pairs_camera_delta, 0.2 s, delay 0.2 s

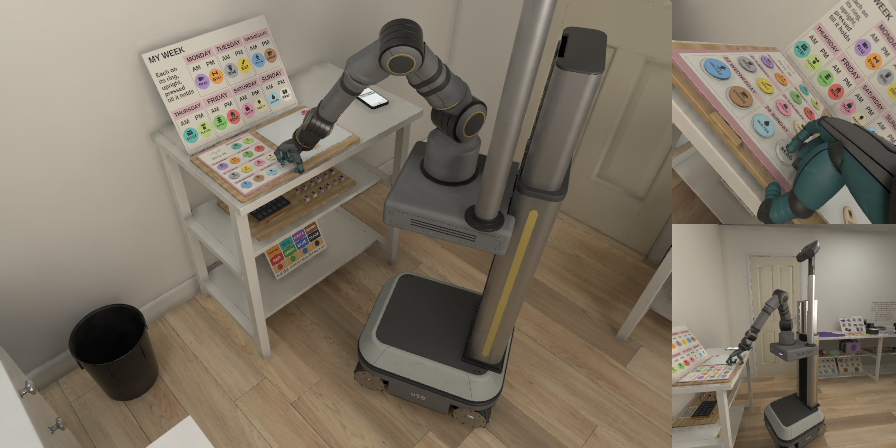R -130 -154 1428, 0 73 68, -74 -46 49, 25, tips 13 13 91, 13 65 90, 5 36 62. Base. Camera 877, -1 -73 -68

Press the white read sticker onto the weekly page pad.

position x=+1 y=-9 z=-9 rotation rx=-0.1 ry=+0.2 rz=-0.2 grip=+17 thumb thumb_x=+0 thumb_y=-10 thumb_z=+7 index index_x=+0 index_y=+13 index_z=+10 middle middle_x=+0 middle_y=+1 middle_z=+1 | base forward=+0 left=+0 turn_left=+0.0
